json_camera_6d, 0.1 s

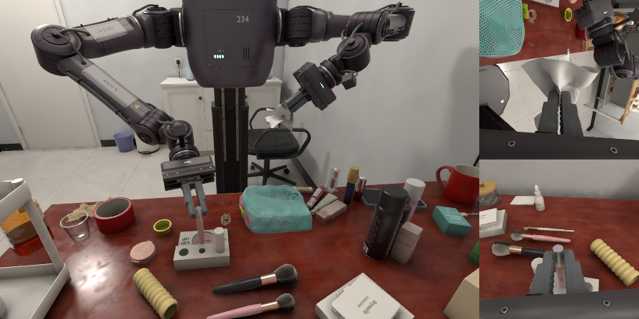R -84 102 478, 32 76 -57, -94 16 -31, 12. L 115 -124 618, -76 61 23, -65 -65 -39, 3. Base. Camera 428, -1 -89 -45
{"right": {"position": [-0.084, 0.102, 0.478], "rotation": [0.148, -0.630, -0.762, -0.936, 0.159, -0.313], "gripper": 0.012}, "left": {"position": [0.115, -0.124, 0.618], "rotation": [0.085, 0.447, -0.891, -0.647, -0.655, -0.390], "gripper": 0.003}, "base": [0.000, 0.000, 0.000]}

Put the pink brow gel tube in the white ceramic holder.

{"right": {"position": [-0.082, 0.114, 0.474], "rotation": [0.149, -0.629, -0.763, -0.936, 0.158, -0.313], "gripper": 0.000}, "left": {"position": [0.115, -0.123, 0.618], "rotation": [0.085, 0.448, -0.890, -0.647, -0.655, -0.391], "gripper": 0.006}, "base": [0.000, 0.000, 0.000]}
